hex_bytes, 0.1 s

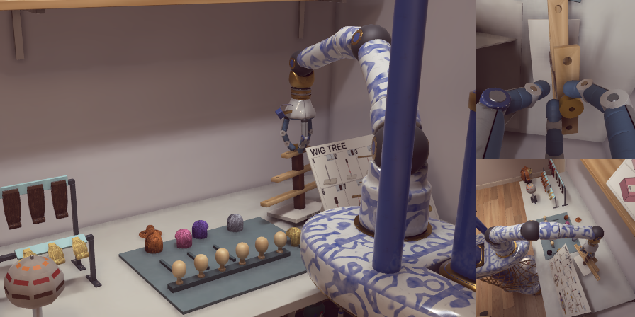R 186 527 1779, 0 100 -1, -25 1 97, 16, tips 0 -16 147, 14 10 147, -14 6 146. Base. Camera 747, 0 30 95, 100 -1 0

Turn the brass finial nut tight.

7F77E6804800800800D7F800800800800800800800800800800800800
